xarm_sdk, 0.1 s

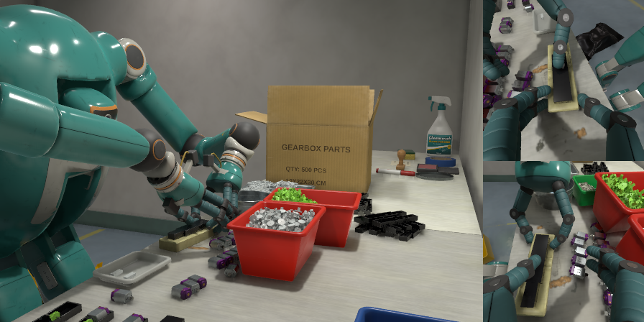R 405 19 51, 13 72 -68, 99 -9 9, 69, tips 0 -43 145, 12 43 146, -12 43 147. L 371 79 23, -12 -67 -74, -95 30 -12, 39, tips 0 29 145, 12 -27 146, -12 -29 146. Camera 816 -807 316, -37 91 -16, 93 38 0
right.set_servo_cartesian([404.8, 18.7, 50.8, 172.2, -46.3, 90.6])
right.set_gripper_position(464)
right.move_thumb(0.0, -43.2, 145.2)
right.move_index(11.5, 42.5, 146.3)
right.move_middle(-11.5, 43.0, 147.0)
left.set_servo_cartesian([371.2, 78.9, 23.1, -170.8, -41.7, -113.8])
left.set_gripper_position(265)
left.move_thumb(0.0, 28.7, 145.2)
left.move_index(11.5, -26.7, 146.2)
left.move_middle(-11.5, -28.7, 146.4)

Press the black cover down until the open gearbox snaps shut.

right.set_servo_cartesian([405.3, 17.1, 40.3, 170.0, -44.9, 92.0])
right.set_gripper_position(499)
right.move_thumb(0.0, -48.6, 146.7)
right.move_index(11.5, 42.9, 146.3)
right.move_middle(-11.5, 43.4, 147.0)
left.set_servo_cartesian([371.5, 78.8, 23.1, -171.0, -41.7, -113.8])
left.set_gripper_position(166)
left.move_thumb(0.0, 19.4, 142.8)
left.move_index(11.5, -19.2, 144.9)
left.move_middle(-11.5, -19.8, 144.4)
